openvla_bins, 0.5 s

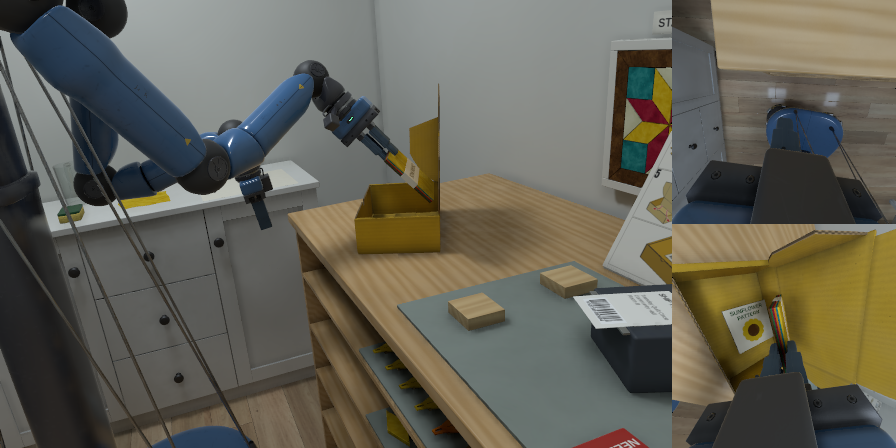R 112 -150 1101, 73 67 11, 66 -66 -37, 11. L -173 -2 1274, 27 90 35, 18 31 -93, 0. Base. Camera 419, -10 -94 -33

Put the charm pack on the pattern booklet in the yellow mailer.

139 176 145 127 128 128 79 128 128 128 128 128 128 0 128 128 128
